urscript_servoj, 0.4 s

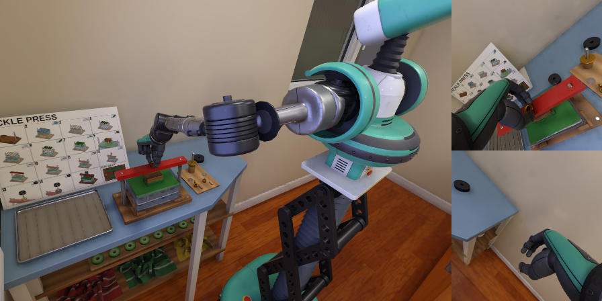R joints 81 65 -112 115 -145 43 -113, 446 -217 154, -1 0 -100, 98 18 0, 18, tips 15 30 125, 24 63 125, 6 63 126, -10 40 66, -21 39 60. L joints 92 90 -117 102 67 -32 21, 430 467 181, -3 6 -100, -100 4 3, 16, tips 15 -31 124, 23 -61 125, 6 -63 126, -10 -43 56, -22 -41 51. Torso joints 426. Base. Camera -253 808 718, 60 -61 -52, -63 -76 15
servoj([1.4146, 1.1382, -1.9537, 2.0107, -2.5336, 0.7487, -1.9667]) # right
rq_move(208) # right
set_thumb([0.015, 0.030, 0.125]) # right
set_index([0.024, 0.063, 0.125]) # right
set_middle([0.006, 0.063, 0.126]) # right
set_ring([-0.010, 0.040, 0.066]) # right
set_little([-0.021, 0.039, 0.060]) # right
servoj([1.6116, 1.5788, -2.0473, 1.7870, 1.1763, -0.5631, 0.3752]) # left
rq_move(211) # left
set_thumb([0.015, -0.031, 0.124]) # left
set_index([0.023, -0.061, 0.125]) # left
set_middle([0.006, -0.063, 0.126]) # left
set_ring([-0.010, -0.043, 0.056]) # left
set_little([-0.022, -0.041, 0.051]) # left
set_torso([0.426])
set_base([0.000, 0.000, 0.0000])

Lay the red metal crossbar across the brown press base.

servoj([1.4144, 1.1397, -1.9540, 2.0116, -2.5343, 0.7480, -1.9668]) # right
set_middle([0.006, 0.064, 0.125]) # right
servoj([1.6049, 1.5758, -2.0494, 1.7854, 1.1678, -0.5544, 0.3839]) # left
rq_move(251) # left
set_thumb([0.017, -0.051, 0.117]) # left
set_index([0.022, -0.052, 0.122]) # left
set_middle([0.005, -0.052, 0.121]) # left
set_little([-0.021, -0.041, 0.051]) # left
set_base([0.000, 0.000, -0.0002])
